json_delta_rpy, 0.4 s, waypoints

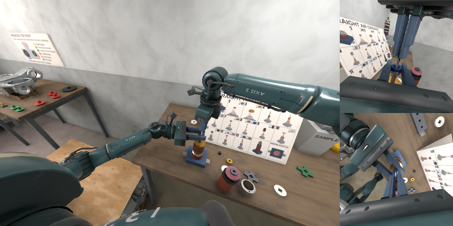R 477 7 224, 0 0 -100, 95 -30 0, 7. L 478 3 182, 21 -98 -1, -98 -21 0, 27. Base. Camera 111 28 559, 75 26 -61, 33 -95 0

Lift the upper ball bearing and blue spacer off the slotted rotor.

{"right": {"position": {"x": -0.1, "y": -0.4, "z": -5.0}, "rotation": {"roll": 0.0, "pitch": -0.1, "yaw": 0.0}, "grip": 0.00}, "left": {"position": {"x": 0.1, "y": 0.0, "z": 13.9}, "rotation": {"roll": -0.4, "pitch": -0.1, "yaw": 0.0}, "grip": 0.00}}
